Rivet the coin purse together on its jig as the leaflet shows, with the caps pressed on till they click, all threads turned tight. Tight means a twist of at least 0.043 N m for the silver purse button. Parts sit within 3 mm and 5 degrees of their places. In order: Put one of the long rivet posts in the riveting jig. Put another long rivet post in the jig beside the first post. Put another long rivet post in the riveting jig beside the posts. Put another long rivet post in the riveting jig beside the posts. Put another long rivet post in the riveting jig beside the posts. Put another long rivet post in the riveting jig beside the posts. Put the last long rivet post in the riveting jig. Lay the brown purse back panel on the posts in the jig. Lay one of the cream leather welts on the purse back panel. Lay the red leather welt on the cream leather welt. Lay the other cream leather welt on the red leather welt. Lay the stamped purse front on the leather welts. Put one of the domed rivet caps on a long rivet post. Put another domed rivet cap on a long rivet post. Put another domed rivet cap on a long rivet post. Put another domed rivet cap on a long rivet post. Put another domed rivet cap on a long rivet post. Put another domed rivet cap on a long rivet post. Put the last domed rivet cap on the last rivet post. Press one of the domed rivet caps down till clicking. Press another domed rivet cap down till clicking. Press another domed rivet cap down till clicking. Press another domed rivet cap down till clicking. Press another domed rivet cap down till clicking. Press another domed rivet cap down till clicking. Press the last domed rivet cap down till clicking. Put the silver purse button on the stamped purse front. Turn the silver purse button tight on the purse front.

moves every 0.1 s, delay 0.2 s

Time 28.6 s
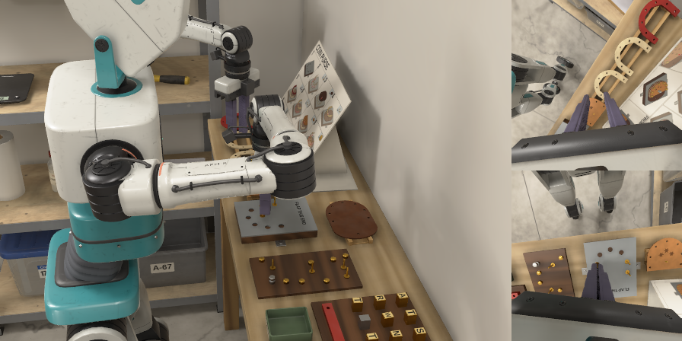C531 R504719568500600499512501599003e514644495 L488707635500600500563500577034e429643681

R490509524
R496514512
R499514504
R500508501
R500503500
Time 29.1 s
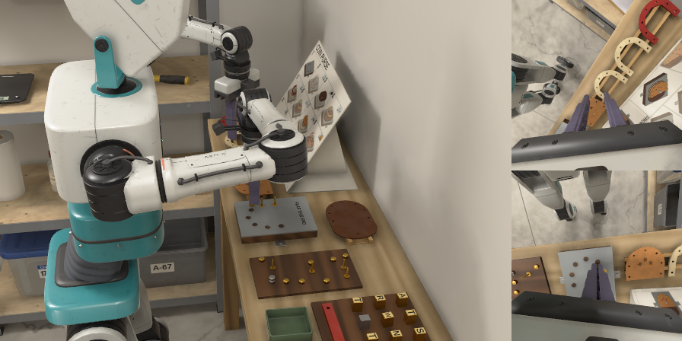C531 R499724580500600500512500599003e512648507 L488707635500600500563500577034e429643681

hold
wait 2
R499501500
R498502500
hold
hold
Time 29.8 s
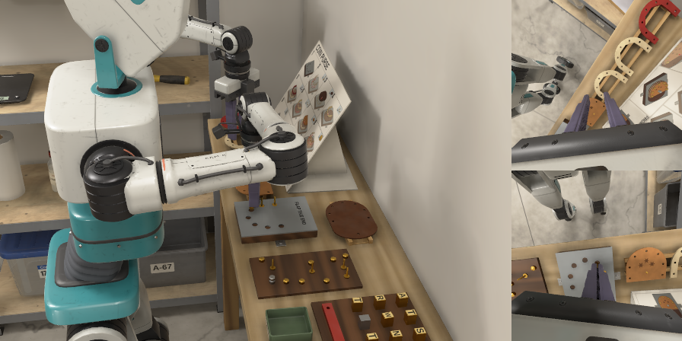C531 R499725580500600500512500599003e512648507 L488707635500600500563500577034e429643682

R500502500
R500504500
R500504500
R500503500
R500503500
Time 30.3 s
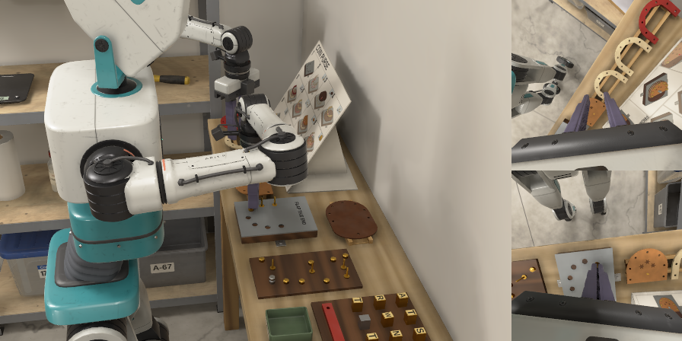C531 R499727580500600500511500599003e512649507 L488707635500600500563500577034e429643682

hold
hold
R500501500500500500514
hold
hold
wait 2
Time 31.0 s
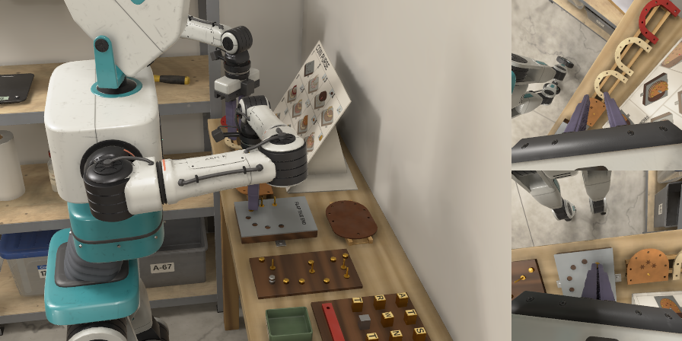C531 R499727580500600500512500599006e512649507 L488707635500600500563500577034e429644682

hold
R500496500
R500491500
R501486497
R502483493
R504485484
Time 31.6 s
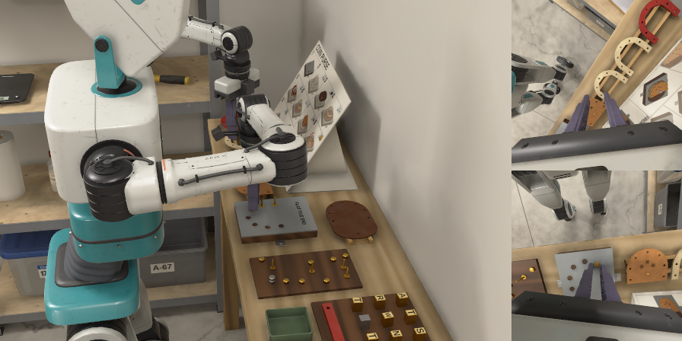C531 R499725580500600500511500599017e512647506 L488707635500600500563500577034e429643682

R507492471
R511498460
R513500454
R513501452
R513501451
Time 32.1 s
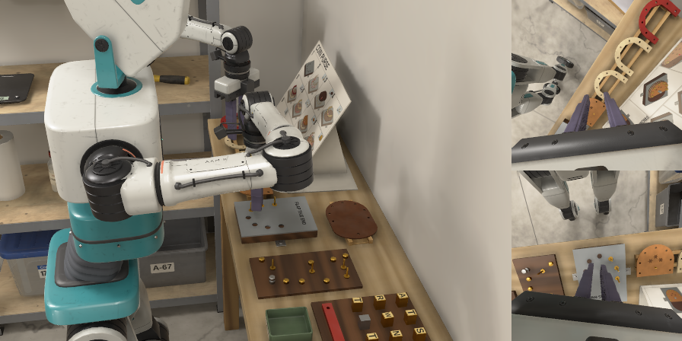C531 R502720565500600501512499599017e514645488 L488707635500600500563500577034e429644682

R513500451
R513499451499500500500e490497452
R512501456e488496456
R510503463e488500464
R507507474
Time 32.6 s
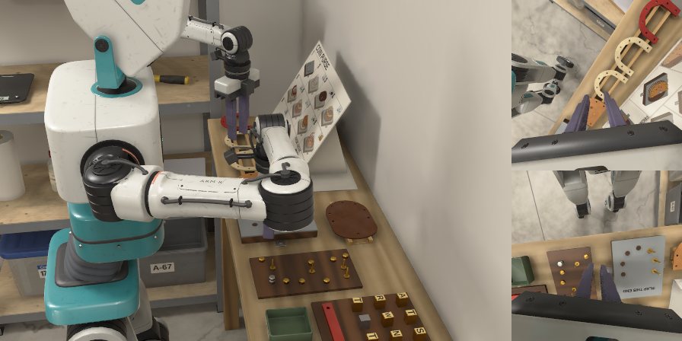C531 R509720539500600501511499599017e509645461 L488707635500600500563500577034e429644682

R504512487
R501513496
R500508499
hold
R501500500
